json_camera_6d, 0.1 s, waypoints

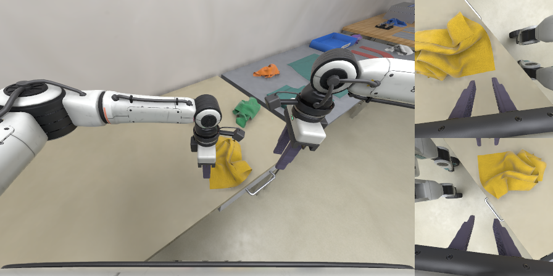R 216 59 455, -1 68 73, 19 -72 67, 45. L -2 111 542, 0 66 75, 0 75 -66, 40. Base. Head 0 50. Camera 1369, 0 -64 -77
{"right": {"position": [0.216, 0.059, 0.455], "rotation": [-0.981, -0.146, 0.125, 0.192, -0.720, 0.667], "gripper": 0.045}, "left": {"position": [-0.002, 0.111, 0.542], "rotation": [1.000, 0.002, 0.001, 0.000, 0.748, -0.663], "gripper": 0.040}, "base": [0.000, 0.000, 0.000], "head": [0.001, 0.873]}

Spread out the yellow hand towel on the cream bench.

{"right": {"position": [0.216, 0.060, 0.455], "rotation": [-0.981, -0.145, 0.126, 0.192, -0.719, 0.668], "gripper": 0.045}, "left": {"position": [0.023, 0.149, 0.566], "rotation": [0.999, -0.028, 0.030, 0.041, 0.766, -0.641], "gripper": 0.040}, "base": [0.000, 0.000, 0.001], "head": [-0.004, 0.872]}
